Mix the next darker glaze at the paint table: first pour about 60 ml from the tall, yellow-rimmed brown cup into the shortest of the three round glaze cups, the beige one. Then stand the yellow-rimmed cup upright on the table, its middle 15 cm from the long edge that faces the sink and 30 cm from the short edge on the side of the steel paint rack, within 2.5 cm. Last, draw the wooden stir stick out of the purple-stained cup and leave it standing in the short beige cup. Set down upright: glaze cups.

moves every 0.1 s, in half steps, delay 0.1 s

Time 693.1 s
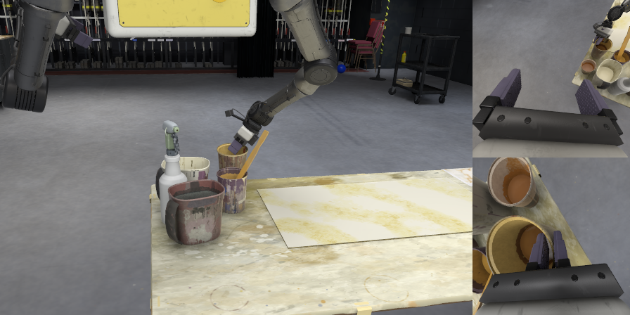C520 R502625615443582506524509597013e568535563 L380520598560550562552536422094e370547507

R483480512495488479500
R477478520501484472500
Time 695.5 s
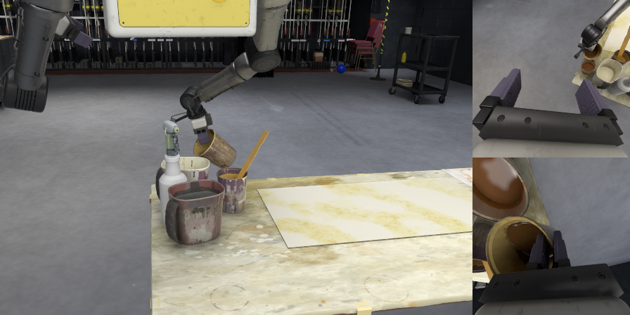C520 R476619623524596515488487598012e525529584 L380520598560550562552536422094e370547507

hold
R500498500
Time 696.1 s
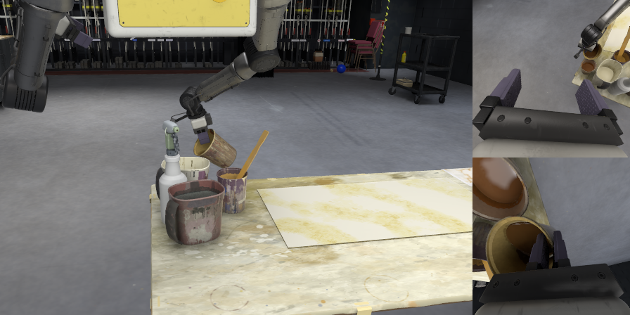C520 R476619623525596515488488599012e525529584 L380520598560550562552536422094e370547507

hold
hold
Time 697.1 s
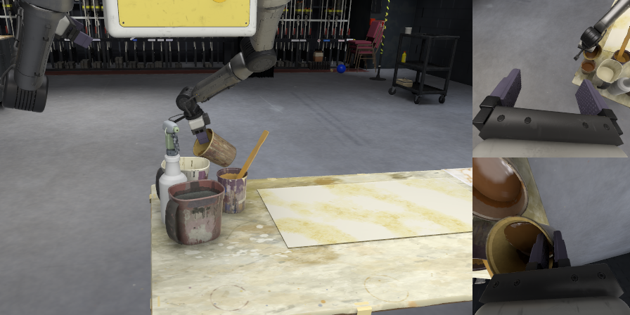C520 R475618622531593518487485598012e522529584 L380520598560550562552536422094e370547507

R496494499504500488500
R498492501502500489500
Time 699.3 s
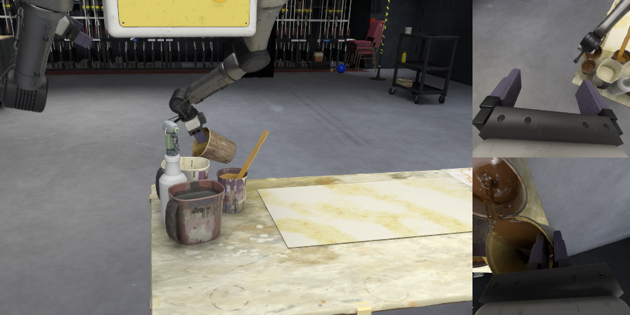C520 R474617622540589523485482597012e517529583 L380520598560550562552536422094e370547507

R505506503492500513500
R504504501493500511500
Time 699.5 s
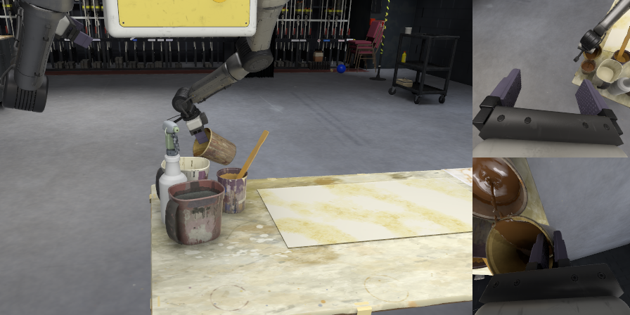C520 R475618622535591520486484598012e519529584 L380520598560550562552536422094e370547507

hold
hold
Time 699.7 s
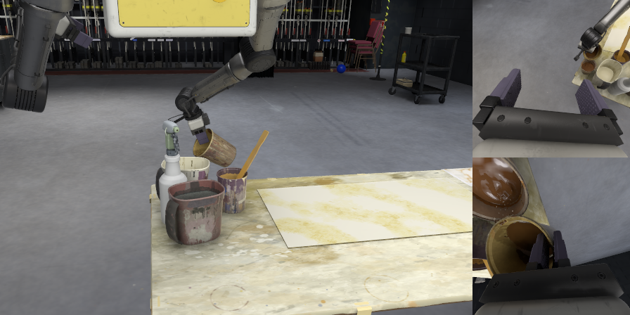C520 R475618622531593518487485598012e522529584 L380520598560550562552536422094e370547507

hold
hold
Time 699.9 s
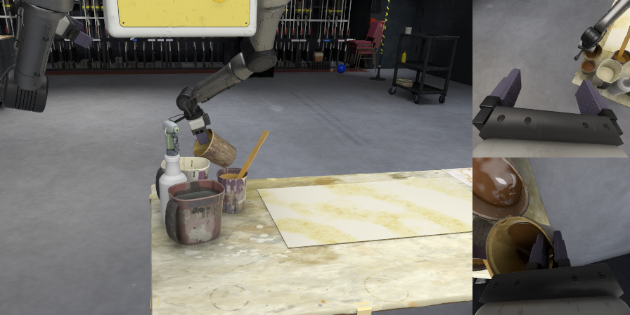C520 R475618622530594518487486598012e522529584 L380520598560550562552536422094e370547507

R501498502
hold
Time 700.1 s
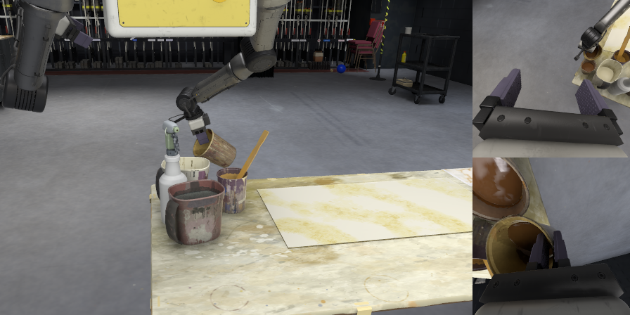C520 R475618622530594518487486598012e522529584 L380520598560550562552536422094e370547507

hold
hold
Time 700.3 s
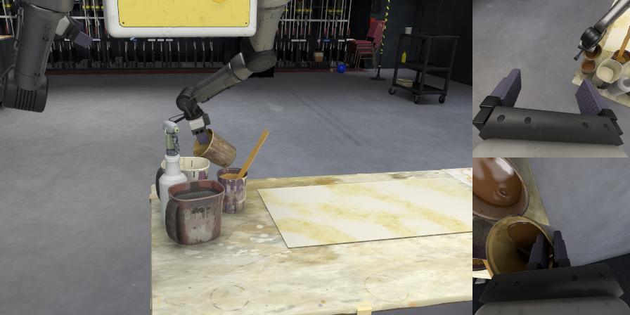C520 R475619622530594518487486598012e522529584 L380520598560550562552536422094e370547507

hold
hold
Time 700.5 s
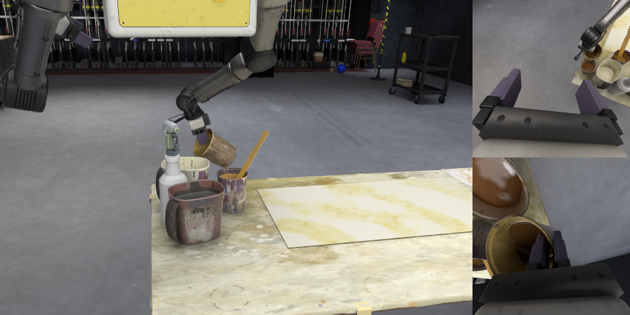C520 R475619622530594518487486598012e522529584 L380520598560550562552536422094e370547507

hold
hold
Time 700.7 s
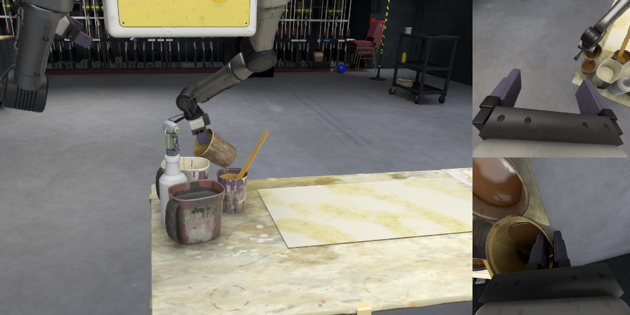C520 R475618622530594518487486598012e522529584 L380520598560550562552536422094e370547507

hold
hold
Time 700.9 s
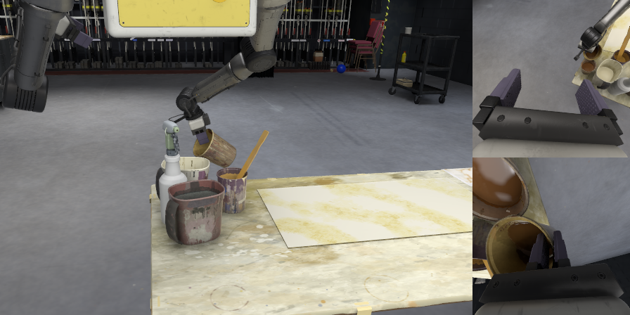C520 R475618622530594518487486598012e522529584 L380520598560550562552536422094e370547507

hold
hold
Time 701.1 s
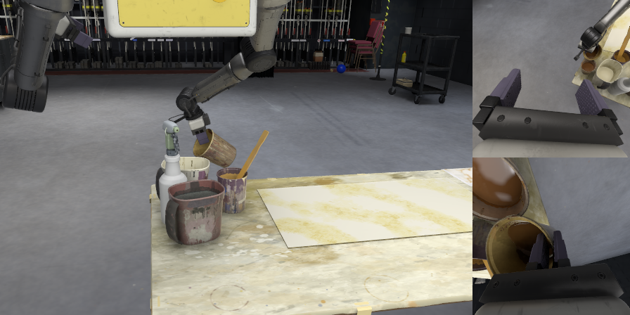C520 R475618622530594518487486598012e522529584 L380520598560550562552536422094e370547507

hold
hold
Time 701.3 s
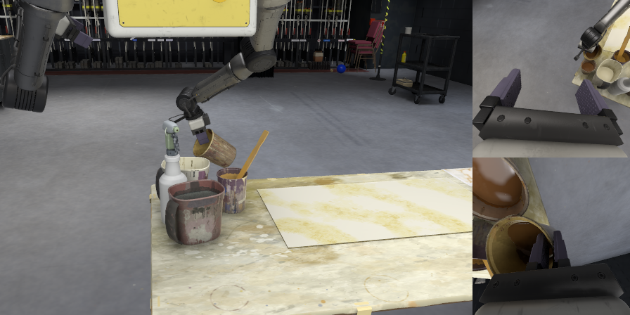C520 R475618622530594518487486598012e522529584 L380520598560550562552536422094e370547507

hold
hold
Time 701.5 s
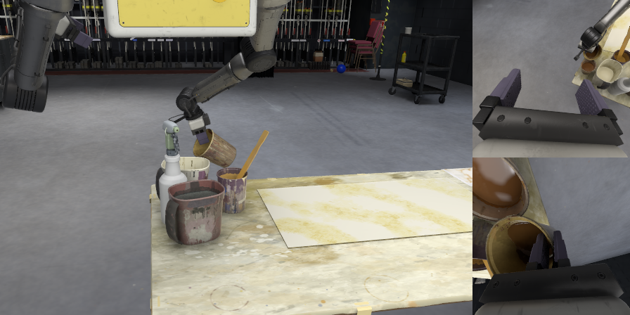C520 R475619622530594518487486598012e522529584 L380520598560550562552536422094e370547507

hold
hold
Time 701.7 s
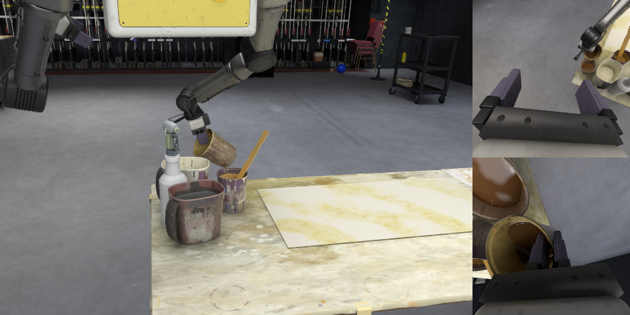C520 R475619622530594518487486598012e522529584 L380520598560550562552536422094e370547507

hold
R509476501496500506500
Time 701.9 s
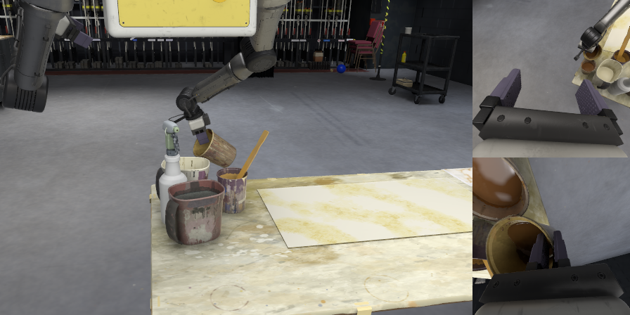C520 R475619622530594518487486598012e522529584 L380520598560550562552536422094e370547507

R518452504492498513500
R529428505486498522500
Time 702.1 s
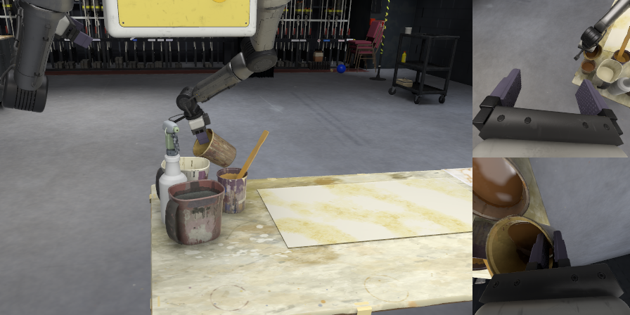C520 R475617622528594517487486598012e524529584 L380520597560551562551536422094e370547507

R530416494482498529500
R531412479481496530500
